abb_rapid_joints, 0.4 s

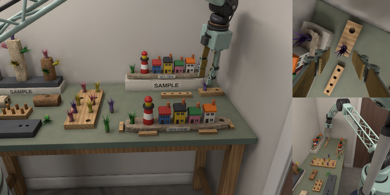R joints 8 60 64 12 53 15, 1049 -86 105, 8 15 -98, -48 -86 -17, 64. Torso joints 144. Base. Camera 55 -567 544, 67 58 -46, 66 -76 -1
MoveAbsJ [7.9,59.6,64.1,11.7,53.2,14.7], vmax, fine, tool0;
g_MoveTo 64.4;
Set_torso [144.2];
Set_base [0.0,0.0,0.0];

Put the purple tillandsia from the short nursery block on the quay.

MoveAbsJ [7.9,60.2,64.5,11.8,52.1,14.5], vmax, fine, tool0;
Set_base [-0.1,0.0,0.0];
